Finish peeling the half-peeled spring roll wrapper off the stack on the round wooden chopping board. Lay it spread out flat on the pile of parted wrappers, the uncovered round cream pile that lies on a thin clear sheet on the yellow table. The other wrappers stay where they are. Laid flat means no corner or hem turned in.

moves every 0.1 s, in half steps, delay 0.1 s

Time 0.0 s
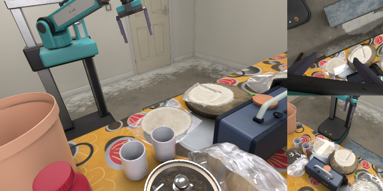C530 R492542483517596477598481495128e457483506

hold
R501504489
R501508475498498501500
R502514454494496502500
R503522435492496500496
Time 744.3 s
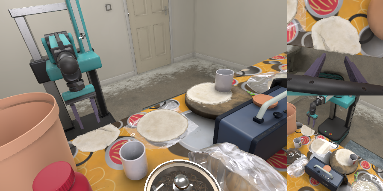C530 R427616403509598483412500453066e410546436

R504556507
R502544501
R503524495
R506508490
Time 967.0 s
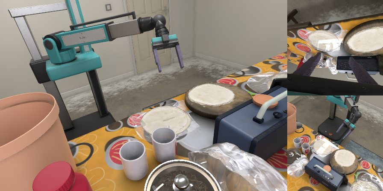C530 R528576444510571430599500514099e497528498

R500500500
hold
hold
hold
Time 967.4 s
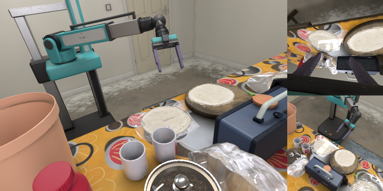C530 R528576444510571430599500514099e497528498

hold
hold
hold
hold
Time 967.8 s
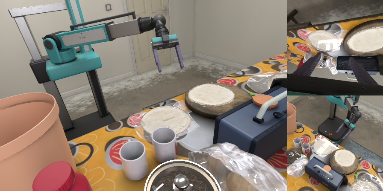C530 R528576444510571430599500514099e497528498

done
